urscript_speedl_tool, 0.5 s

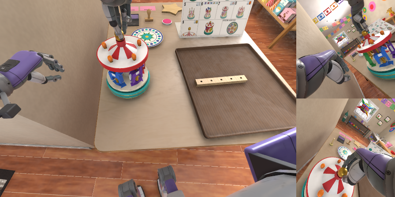R -90 223 382, 1 100 0, 14 -1 99, 17, tips 9 30 123, 24 64 125, 6 60 123, -10 43 56. L -297 296 273, 10 87 49, -17 50 -85, 10, tips 15 -34 125, 21 -60 126, 4 -59 125, -12 -60 122. Base. Head -18 59. Camera 1204, 0 86 51, 100 0 0

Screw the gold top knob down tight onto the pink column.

speedl(in_tool([-0.001, 0.001, -0.002, 0.00, 0.00, 0.00]), a=5) # right
rq_move(193) # right
set_thumb([-0.028, -0.044, 0.013]) # right
set_index([0.004, 0.028, 0.007]) # right
set_middle([0.002, 0.016, 0.005]) # right
set_ring([0.000, 0.000, 0.000]) # right
speedl(in_tool([0.000, 0.000, 0.000, 0.00, 0.00, 0.00]), a=5) # left
rq_move(227) # left
set_thumb([0.000, 0.000, 0.000]) # left
set_index([0.000, 0.000, 0.000]) # left
set_middle([0.000, 0.000, 0.000]) # left
set_ring([0.000, 0.000, 0.000]) # left
set_base([0.000, 0.000, 0.002])
set_head([0.00, 0.00])
